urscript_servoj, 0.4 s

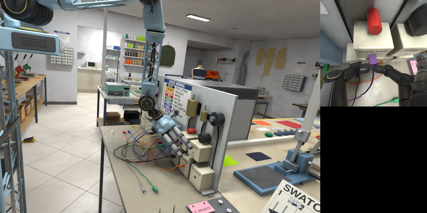R joints 28 73 7 109 -1 -39 68, 715 -240 162, 60 -18 -78, -14 -98 12, 7, tips 0 -20 158, 30 116 164, 0 10 159, -30 116 164. Torso joints 947. Base. Camera 230 -982 565, 43 87 -24, 90 -41 11
servoj([0.4899, 1.2660, 0.1252, 1.8975, -0.0137, -0.6860, 1.1871])
rq_move(243)
set_thumb([0.000, -0.020, 0.158])
set_index([0.030, 0.116, 0.164])
set_middle([0.000, 0.010, 0.159])
set_ring([-0.030, 0.116, 0.164])
set_torso([0.947])
set_base([0.000, 0.000, 0.0000])

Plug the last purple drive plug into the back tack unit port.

servoj([0.4873, 1.2668, 0.1233, 1.8952, -0.0065, -0.6865, 1.1875])
rq_move(210)
set_thumb([0.000, -0.026, 0.158])
set_index([0.030, 0.125, 0.157])
set_middle([0.000, 0.024, 0.160])
set_ring([-0.030, 0.125, 0.157])
set_base([0.000, 0.000, 0.0002])
